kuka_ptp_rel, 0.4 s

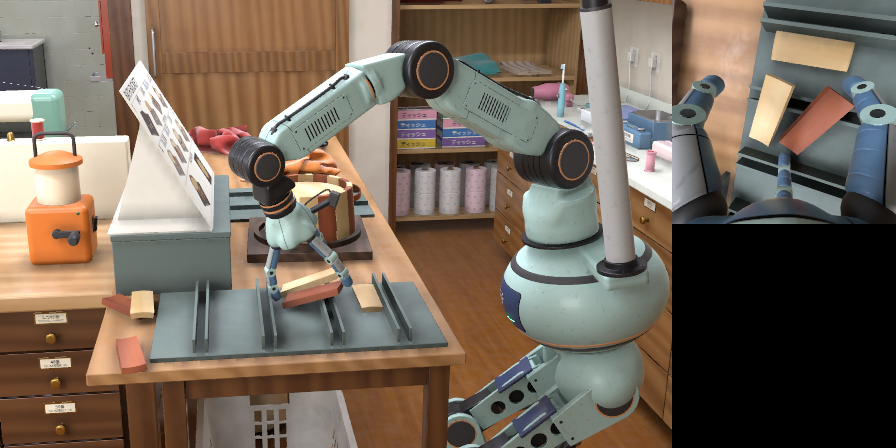R joints -28 44 65 -9 90 -45, 444 219 66, -38 -28 -88, 18 91 -37, 141, tips 0 -78 146, 67 39 147, -69 40 146. Torso joints 180. Base. Camera 464 1737 633, -4 -95 -30, -100 4 0

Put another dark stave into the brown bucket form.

PTP_REL {A1 -6.95, A2 -0.59, A3 1.26, A4 -13.23, A5 2.66, A6 -5.86}
GRIP(109.0)
SET_thumb({thumb_x 0.0, thumb_y 14.4, thumb_z 0.2})
SET_index({index_x -15.7, index_y -9.5, index_z 0.9})
SET_middle({middle_x 19.3, middle_y -10.6, middle_z 1.5})
